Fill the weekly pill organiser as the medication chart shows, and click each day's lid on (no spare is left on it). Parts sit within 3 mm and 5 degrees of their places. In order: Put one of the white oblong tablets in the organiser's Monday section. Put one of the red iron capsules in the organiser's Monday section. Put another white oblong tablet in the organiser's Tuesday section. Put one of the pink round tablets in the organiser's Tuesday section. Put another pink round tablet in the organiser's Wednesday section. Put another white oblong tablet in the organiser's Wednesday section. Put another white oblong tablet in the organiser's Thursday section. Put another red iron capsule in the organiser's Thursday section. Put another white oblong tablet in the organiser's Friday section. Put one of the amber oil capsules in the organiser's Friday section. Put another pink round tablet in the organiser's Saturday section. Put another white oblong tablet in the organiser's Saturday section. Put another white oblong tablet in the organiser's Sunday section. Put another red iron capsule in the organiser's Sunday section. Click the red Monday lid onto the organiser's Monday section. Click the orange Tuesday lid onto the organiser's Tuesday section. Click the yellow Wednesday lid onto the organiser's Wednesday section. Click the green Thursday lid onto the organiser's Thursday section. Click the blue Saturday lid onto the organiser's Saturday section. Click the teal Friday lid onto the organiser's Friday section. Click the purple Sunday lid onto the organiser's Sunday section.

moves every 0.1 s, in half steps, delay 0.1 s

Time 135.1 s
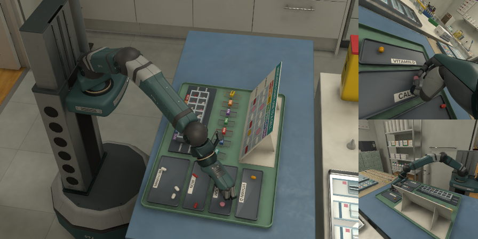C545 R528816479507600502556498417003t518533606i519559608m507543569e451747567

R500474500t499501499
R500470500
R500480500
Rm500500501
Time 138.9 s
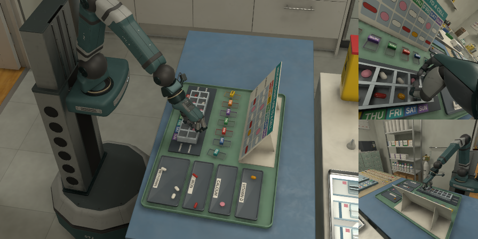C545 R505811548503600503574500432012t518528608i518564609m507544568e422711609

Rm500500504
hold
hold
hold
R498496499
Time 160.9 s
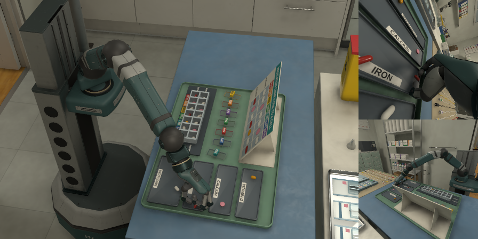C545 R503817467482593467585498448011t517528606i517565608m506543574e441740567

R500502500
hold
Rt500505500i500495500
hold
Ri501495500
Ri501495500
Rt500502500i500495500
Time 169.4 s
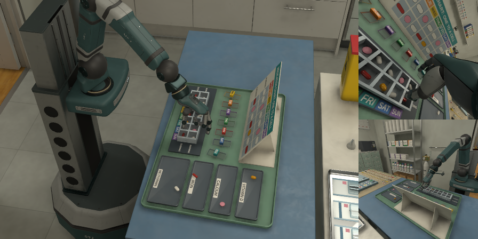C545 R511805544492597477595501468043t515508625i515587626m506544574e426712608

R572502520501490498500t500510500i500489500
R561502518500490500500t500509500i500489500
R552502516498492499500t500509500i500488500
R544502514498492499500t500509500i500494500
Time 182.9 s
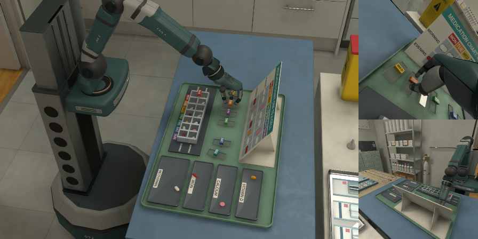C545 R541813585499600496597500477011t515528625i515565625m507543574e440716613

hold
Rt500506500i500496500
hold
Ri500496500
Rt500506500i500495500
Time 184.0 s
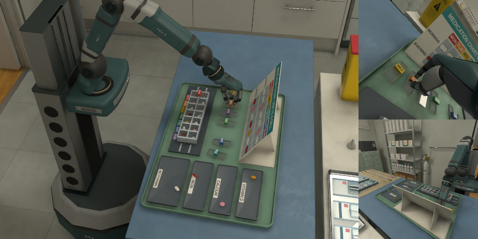C545 R541813585499600496597500477002t515534624i516559625m507543573e440716613

R500486500t500505499m500500497
R500482500
R500476500
R500472500m500500498
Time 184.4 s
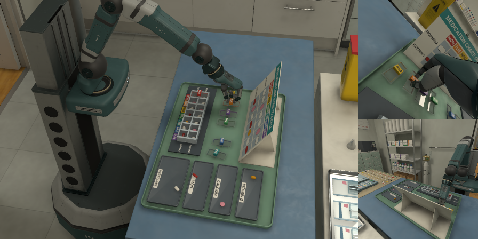C545 R541810585499600496597500477001t515536625i516560625m507543570e439715613

R500476500
hold
hold
hold
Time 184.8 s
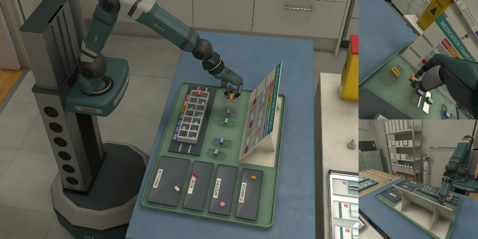C545 R541806585499600496597500477001t515535625i516560625m507543569e437715613

R482494500502502501500
R463488500503506503500
R443482498505508504500
R433480500505508504500
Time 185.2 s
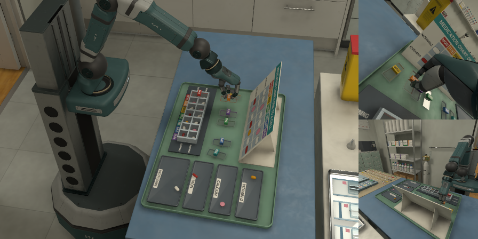C545 R537805585498600497597501475001t515535625i516560625m507543569e434713614

R426478499503508505500
R422480498502506504500
R428484498497500500500
R435488499491496498500
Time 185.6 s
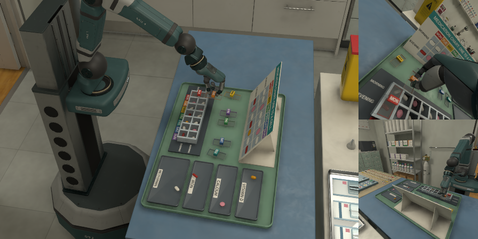C545 R522801585495600499595504470001t515535625i516560625m507543569e420710618

R446498498490492496500
R457508500490490496500
R476516500491494498500
R489518498
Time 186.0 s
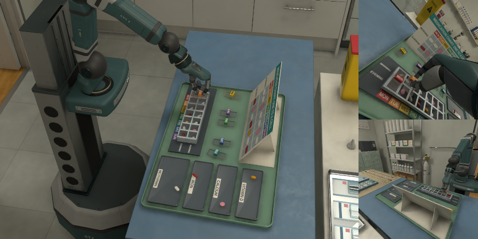C545 R510800585499600491597499475001t515535625i516560625m507543569e408708622

R496514499
hold
hold
hold
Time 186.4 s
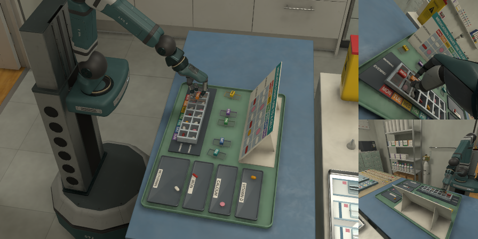C545 R509803585499600491597499475001t515535625i516560625m507543569e408708622

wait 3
R501508498
R501514498500500503500
R503516500
R503514500
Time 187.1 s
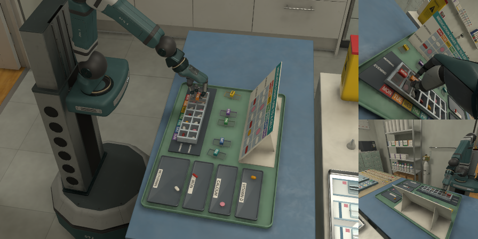C545 R509804585498600491597500475001t515535625i516560625m507543569e409708621

R500512500
R498512499
hold
Rt502505499
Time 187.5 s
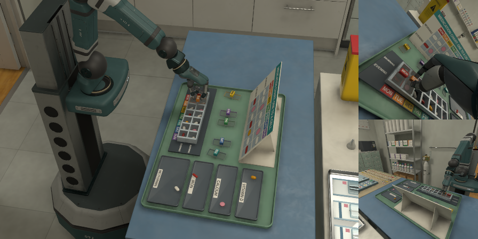C545 R509805585498600491597499475001t515535625i516559625m507543569e411708621

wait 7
R498502499502502501500
R497496500
R500498500
R500504500502500501500
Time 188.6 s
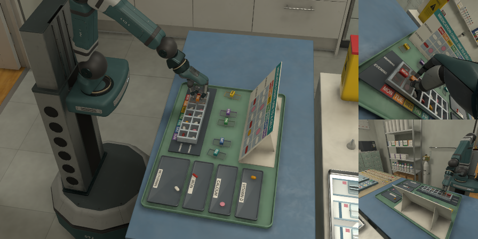C545 R509805585497600492597500475001t516535625i516560625m507543569e410708621

R500510500
R500510500
R498512499500500500500
hold
hold
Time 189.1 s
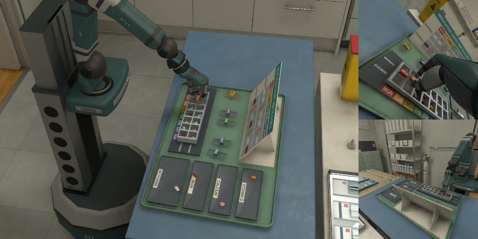C545 R509805585497600492597500474001t516535625i516560625m507543569e411708621

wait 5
R500504500
R500496500499498502500
R500494500499496502500
R500496500496496502500
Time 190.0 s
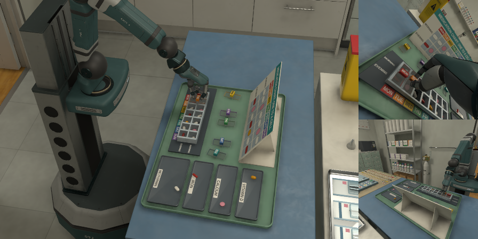C545 R509805585497600491597501475001t516536625i516560625m507543569e411708621

R500504500497496500500
R500508500499498502500
R500510500
R498512499
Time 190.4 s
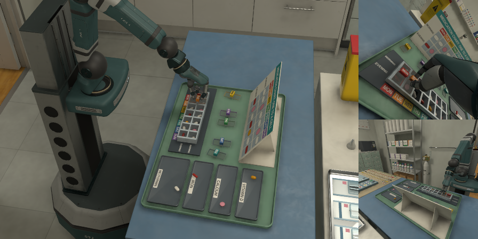C545 R509805585496599490597501478001t516536625i516560625m507543569e411708621

R498512499
hold
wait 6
R498504499
R500498500
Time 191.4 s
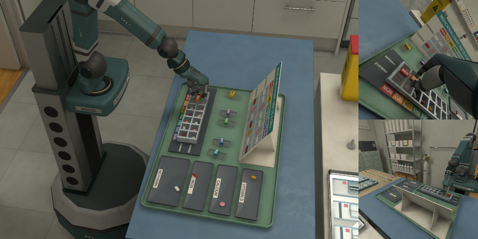C545 R509805585496599490597502477001t516536625i516560625m507543569e411708621

R500500500t499504499
R500504500
R500510500
R501510498
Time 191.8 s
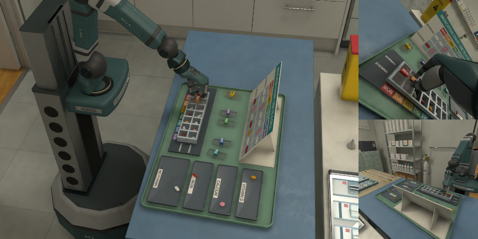C545 R509806585496599490597502478002t515535625i516559625m507543569e411708621

hold
hold
R501512498
R500518500t501506498i500497500
R498524499
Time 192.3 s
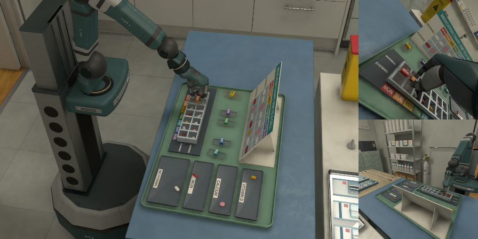C545 R509806585496599490597501477002t515534625i516559625m507543569e412708620

R500528497
R500532497
R498534499
hold
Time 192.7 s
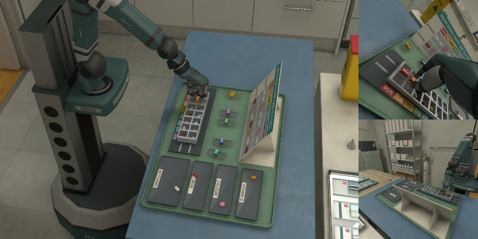C545 R509806585497599490597501477002t515534625i516558625m507543569e412708620

hold
R498526499
R498518499
R498512499
R498506499
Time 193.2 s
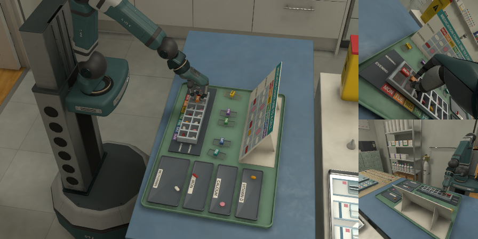C545 R509806585496599490597501477002t515534625i516558625m507543569e412709620

R498500499
R500498497
R500496497t500505499i500497499
hold
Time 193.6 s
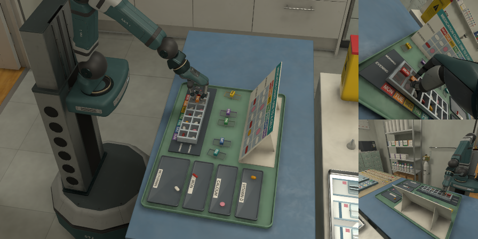C545 R509806585496599490597502478002t516534625i516559626m507543569e411709621

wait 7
Rt500503499i501498499
R500496500t500501500i500500501
Rt500498500i500502500
R500498500t500496500i499504500
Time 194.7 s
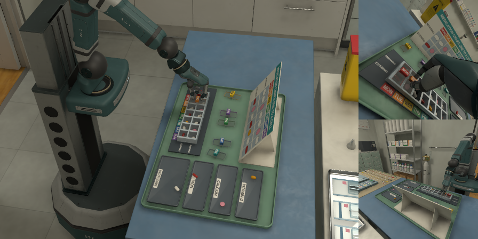C545 R509805585496599490597502478003t515533625i516560626m507543569e411708621

Rt500493499i499506499m500500502
Rt500495500
Rt500497500i500503500m500499503
Rm500500502
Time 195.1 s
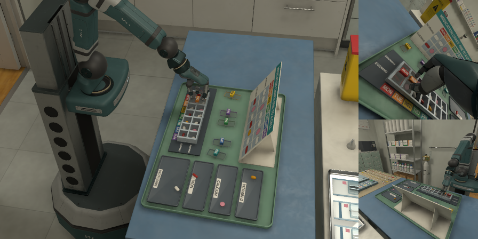C545 R509805585496599490597502478012t515528625i515565625m507543571e411708621

R503492500t500501500m499500502
R506478502501502498500m499500502
R520474507505504497500m500500502
R541484514510508495500
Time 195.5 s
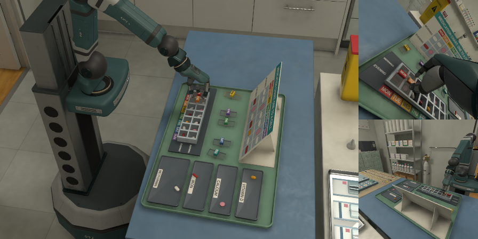C545 R510802585497600491597501477011t515528625i516565625m506543573e410708621

R562500520512510495500m500501501
R573512523517514493500
R573516526517514493500
R568516525515514492500
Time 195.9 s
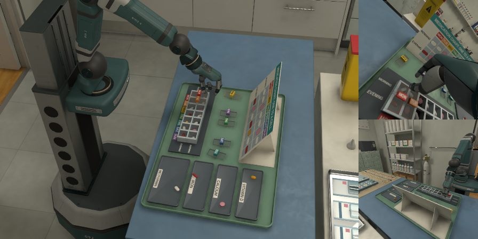C545 R523803590500600501595500468011t515528625i516565625m506543574e418709619

R560514523514512493500
R552512519512512495500
R544510517510510495500
R536510513507508495500
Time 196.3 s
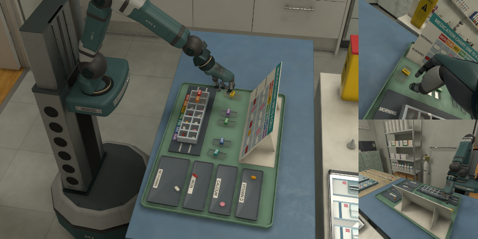C545 R536806594504599511592500460011t515528625i516565625m506544574e429712616

R522506508505504497500
R510502504
hold
hold
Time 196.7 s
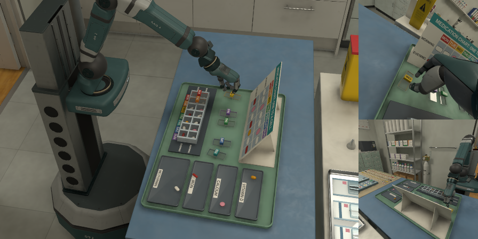C545 R540807596506599514591500458011t515528625i516565625m506544574e434713616

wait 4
R509508505
R516516512
R519522511500498500500
R515520507
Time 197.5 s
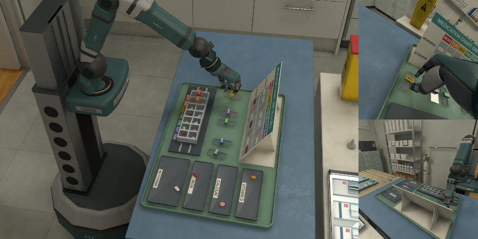C545 R542809597506599514591500458011t515528625i516565625m506544574e436714616

R509520505
R503516503500500500500
hold
R500502500
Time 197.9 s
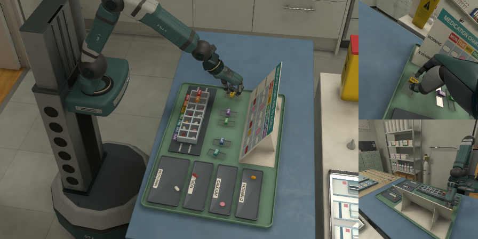C545 R544813598506599514591500459011t515528625i516565625m506544574e439715615

hold
hold
Rt500506500i500495500
hold
Rt500506500i500495500
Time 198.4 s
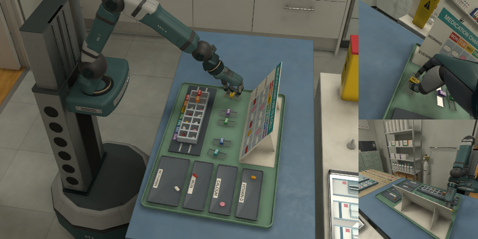C545 R544813598506599514591500459010t515529625i516565625m506544574e439715615

Rt500506500i501495500
Rt500506500i501495500
Rt500502499i500498499
Rt500504498i500496498m500500498
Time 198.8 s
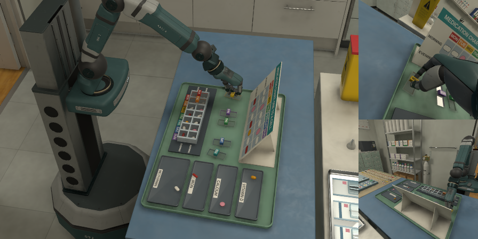C545 R544813598506599514591500459002t515535625i516560626m506544574e439715615

R500502500m500500497
R500500500t500507498i501494499
R500494500m500500497
R500488500
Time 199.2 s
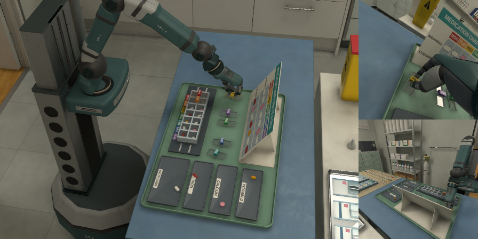C545 R544813598506599514591500459002t515535624i516559626m506544571e439715615

R500482500
R500480500
R500476500t501506499m500500498
R500472500
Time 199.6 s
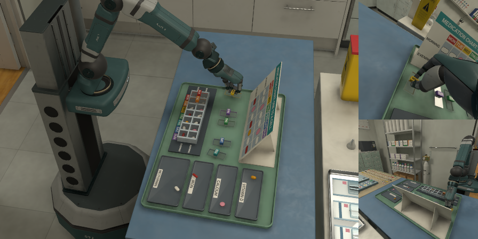C545 R544810598506599514591500459001t515535625i516559626m506544570e438715616

R500480500
hold
hold
R484494491498500499500
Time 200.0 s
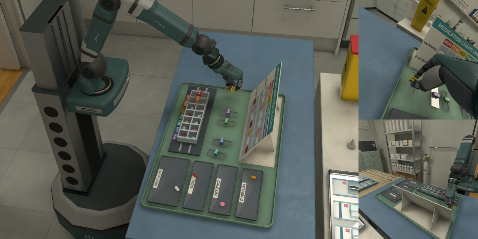C545 R544806598506599514591500459001t515536625i516559626m506544568e436714616

R466488481496498499500
R451480474491496498500
R440478469489496501500
R429476462487496502500
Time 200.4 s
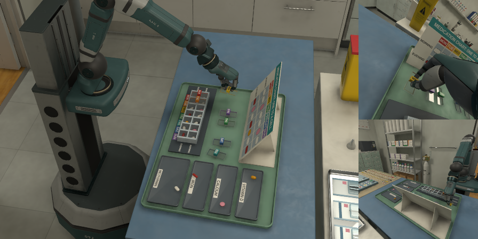C545 R538804595507599511592498460001t515536625i516559626m506544568e430712617

R423476457485494502500
R425482456482490503500
R429486460481488507500
R436490463482488508500
